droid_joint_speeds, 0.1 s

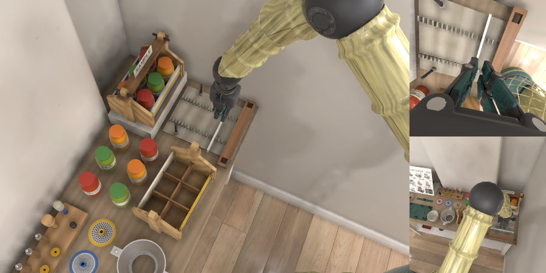R joints 128 11 -14 105 11 -23 60, 691 -423 909, -1 0 -100, -100 -4 1, 11. Torso joints 741. Camera 497 171 2003, 17 -40 -90, -89 -46 4

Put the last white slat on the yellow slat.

[-0.35, 0.11, 0.08, -0.17, 0.02, 0.19, -0.06, 0.90, 0.000]
